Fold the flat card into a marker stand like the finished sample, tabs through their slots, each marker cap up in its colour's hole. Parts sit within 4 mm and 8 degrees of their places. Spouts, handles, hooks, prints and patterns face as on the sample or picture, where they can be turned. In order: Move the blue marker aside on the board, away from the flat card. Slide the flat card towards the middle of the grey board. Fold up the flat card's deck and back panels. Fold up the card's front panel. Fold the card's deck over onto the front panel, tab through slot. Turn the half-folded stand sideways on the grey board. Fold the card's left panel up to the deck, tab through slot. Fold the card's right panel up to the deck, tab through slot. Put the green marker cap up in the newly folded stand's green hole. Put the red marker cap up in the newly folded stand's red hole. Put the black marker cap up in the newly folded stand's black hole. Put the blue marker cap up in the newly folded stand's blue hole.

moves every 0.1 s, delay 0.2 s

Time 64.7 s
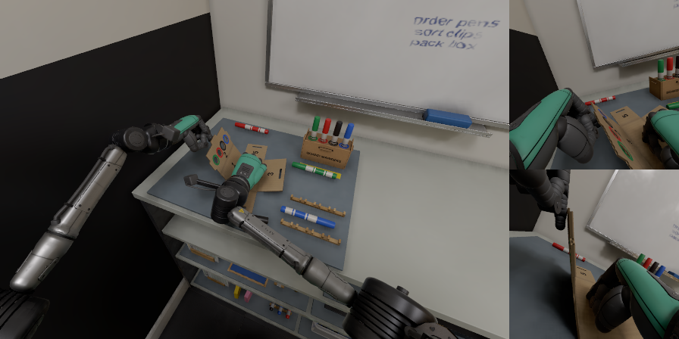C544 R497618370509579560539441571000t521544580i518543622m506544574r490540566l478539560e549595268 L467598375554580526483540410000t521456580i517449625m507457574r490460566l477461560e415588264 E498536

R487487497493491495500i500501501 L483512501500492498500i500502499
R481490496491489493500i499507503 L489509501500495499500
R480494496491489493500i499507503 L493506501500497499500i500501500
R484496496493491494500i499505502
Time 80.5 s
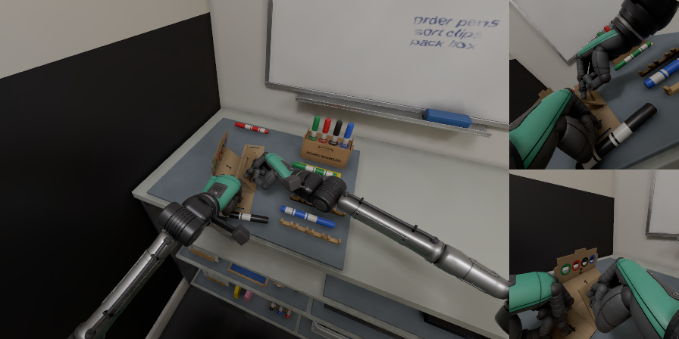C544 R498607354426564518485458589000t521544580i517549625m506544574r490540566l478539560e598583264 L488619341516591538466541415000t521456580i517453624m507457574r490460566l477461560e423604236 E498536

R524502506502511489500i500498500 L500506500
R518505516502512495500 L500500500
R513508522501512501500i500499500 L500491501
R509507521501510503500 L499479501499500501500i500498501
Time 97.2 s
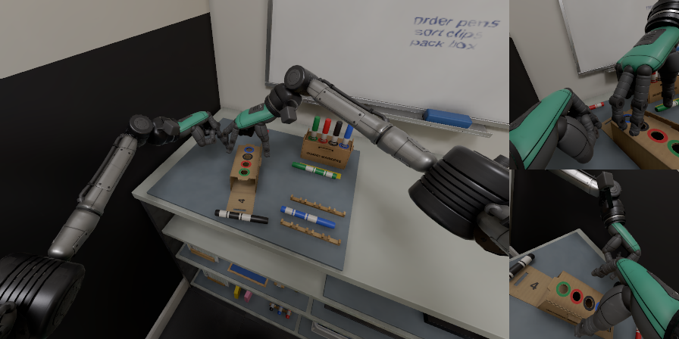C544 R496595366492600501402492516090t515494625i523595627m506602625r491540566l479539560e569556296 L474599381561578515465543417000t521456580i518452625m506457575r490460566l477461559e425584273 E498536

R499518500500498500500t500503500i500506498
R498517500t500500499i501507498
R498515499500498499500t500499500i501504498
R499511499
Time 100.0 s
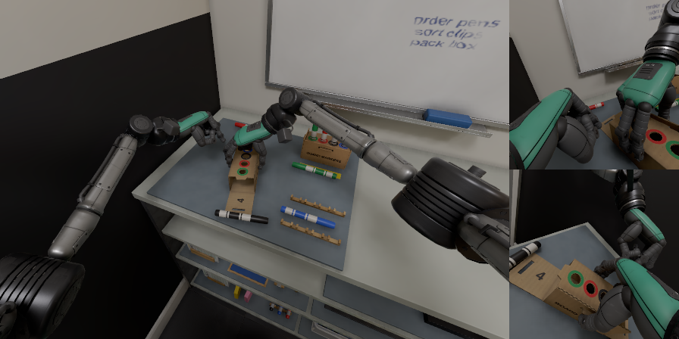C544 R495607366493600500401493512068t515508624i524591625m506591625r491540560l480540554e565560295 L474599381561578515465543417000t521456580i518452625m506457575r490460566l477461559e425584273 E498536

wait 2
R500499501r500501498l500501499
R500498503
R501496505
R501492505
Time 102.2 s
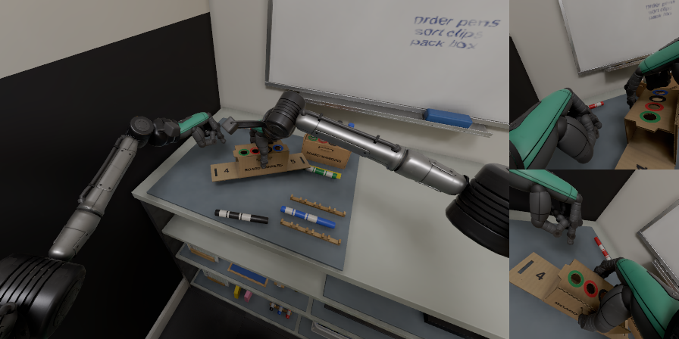C544 R506598367498600507489493599068t515508624i524590625m506590625r490543556l478542551e581559292 L475601380561578514465543417000t521456580i518452625m506457575r490460566l477461559e426585273 E498536

R520500494499529499500 L505530498
R521499494499525500500 L503524498
R517500495499518500500 L502517498
R512500496500511499500 L502512499
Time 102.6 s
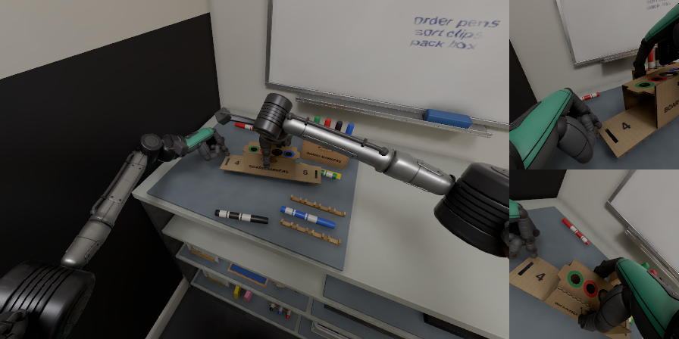C544 R513598365500600506526494596068t515508624i524590625m507591625r490543556l478542551e578559292 L477612380562577514465543417000t521456580i518452625m506457575r490460566l477461559e428587271 E498536

R506500498500505499500
L500501500
hold
R500499499
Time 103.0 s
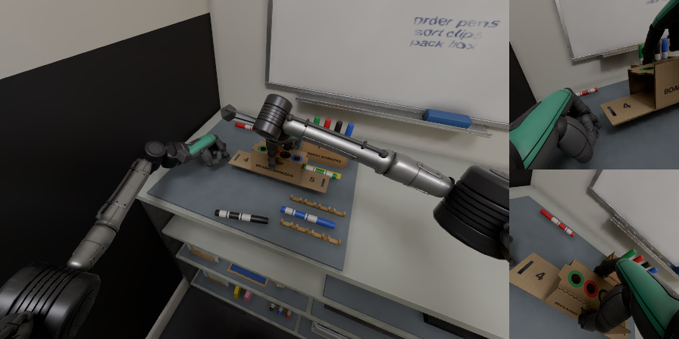C544 R517598364501600506540494591068t515508624i524590625m507591625r490543556l478542551e578560292 L477617380561578515465543417000t521456580i518452625m506457575r490460566l477461559e430588271 E498536

hold
hold
R499500500 L502500499
R499500499501500499500 L505500498
R498500499502500499500 L508500496
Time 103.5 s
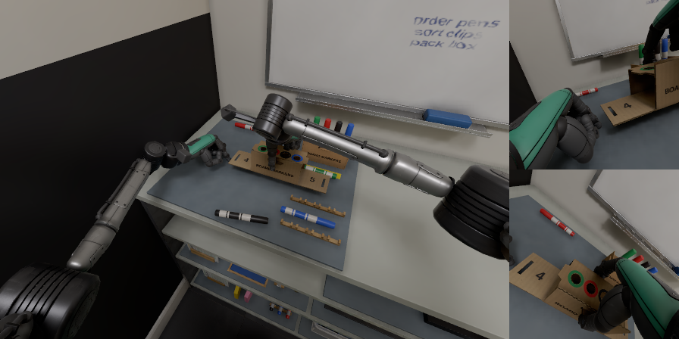C544 R517598364502600506540494592068t515508624i524590625m507591625r490543556l478542551e578560292 L477617379561578515465543417000t521456580i518452625m506457575r490460566l477461559e430588271 E498536

R499500499502500499500 L509499495
R499502499 L507499496
R500504499 L505500498
R500509500 L504500498
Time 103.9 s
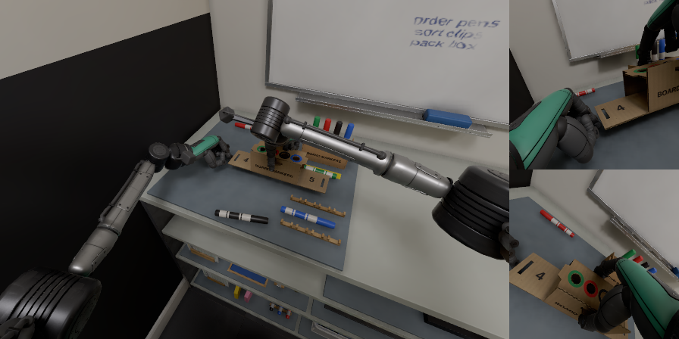C544 R516599364503600508540491591068t515508624i524590625m507591625r490543556l478542551e578560292 L480617378561578515466543417000t521456580i518452625m506457575r490460566l477461559e430589270 E498536

R500513500 L505501498
R499516500t503522498 L505500498499500501500i499500500
R499515500 L506499498
R499512500 L507496497498500500500e497499501
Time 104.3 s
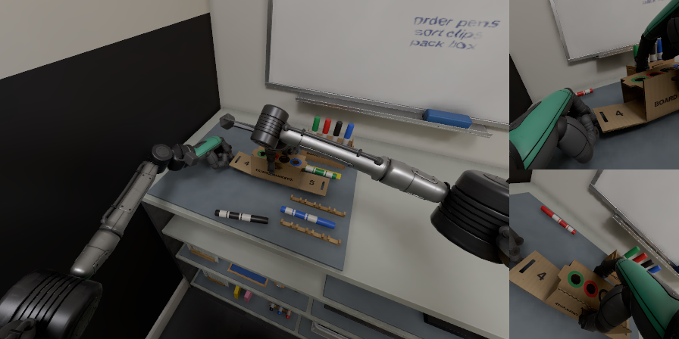C544 R516604364503600508540492591068t514508624i524590625m506591625r490543556l478542551e578562291 L482617377561578514465542416000t521456580i518452624m506457575r490460566l477461559e431589269 E498536

R500508499 L509493496497501499500
R500504500 L511489495496502498500
L514489494496502497500
L516490494495503496500
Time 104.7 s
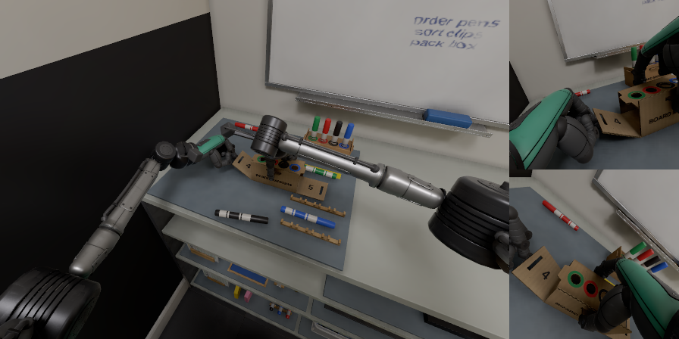C544 R517607364503600508540491591068t515508624i523591625m506591625r490543556l478542551e578564291 L485614376562578511465539415000t521456580i517452625m506457575r490460566l477461559e430589270 E498536

L516490494496503495500
L515492494496503494500e501498503
L514494494497503494500e498497503
L510496496498502495500e498497502
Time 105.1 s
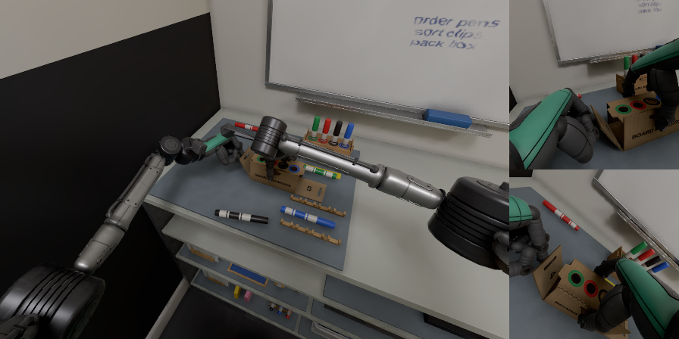C544 R516608364503600508540491591068t516508624i524591625m506590625r490543556l478542551e577564291 L492610373568573503464537414000t521456580i517452625m506457575r490460566l477461559e432588271 E498536

L507498497499501497500e501499500
R500500499 L504499498499501498500
L503499498
Li500499500
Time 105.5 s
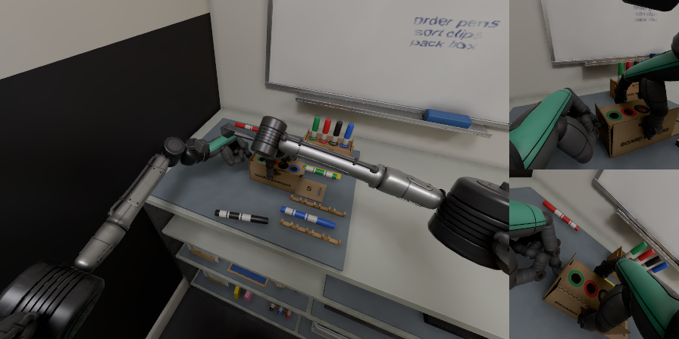C544 R516608364503600508540491591068t516508624i524591625m506590625r490543556l478542551e578564291 L496609372571570501464537414000t521456580i517452625m506457575r490460566l477461559e431588272 E498536

hold
Rt500522498
hold
Li499497501
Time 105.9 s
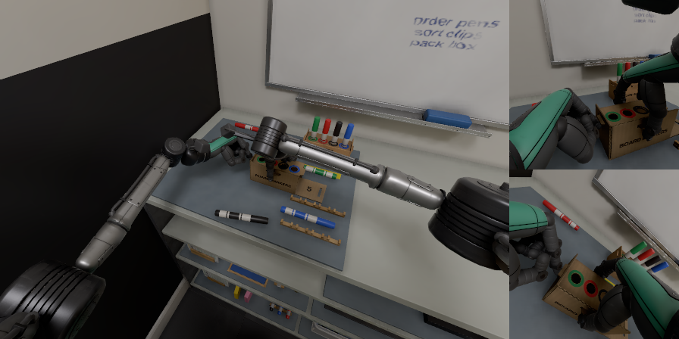C544 R516608363503600508540491591068t516508624i524591625m506590625r490543556l478542551e578564291 L496609372572570500464537414000t521456580i517454624m506457575r490460566l477461559e432588272 E498536

hold
Rt501516499i500491500m500490499
Rt500505500i500497500m500497500 L499499501i499497501
Rt500499500i500501500m500501500 L498497501
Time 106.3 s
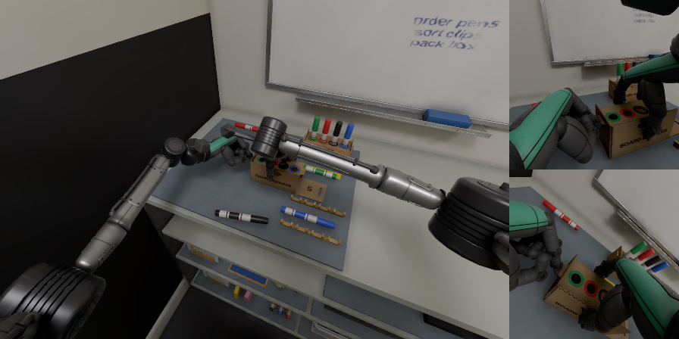C544 R516608363503600508540491591068t515508624i524591625m506591625r490543556l478542551e578564291 L496609372572570500464537414000t521456580i517453624m506457575r490460566l477461559e432588272 E498536

Rt500499500i500501500m500501500 L495494502
R500499500t500499500i500502500m500502500 L493491503i500501500
R500495500t500498500i500502500m500502500 L494489503
R500490500t500493500i500506500m500506500r500499501l500499501 L495487502
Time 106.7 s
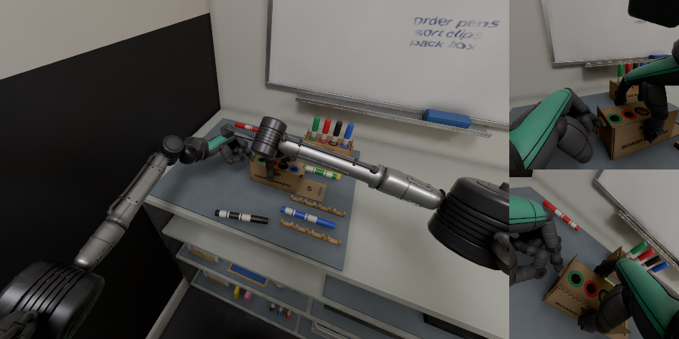C544 R516608363503600508540491591072t515506624i524592625m506592625r490543556l478542551e577564291 L495608372572570500464537414000t521456580i517450625m506457575r490460566l477461559e431587272 E498536

R501484500t500487500i500507501m500510500r500499502e503491503 L497485501
R504481498501500500500t500489500i500507500m500508500r500498506l500499504 L499483500
R512483494504499503500t500494500i500501500m500503500r500499504l500499504 L501482499500500501500
R521490490508498506500m500498500r500498507l501499506 L503482498500499503500
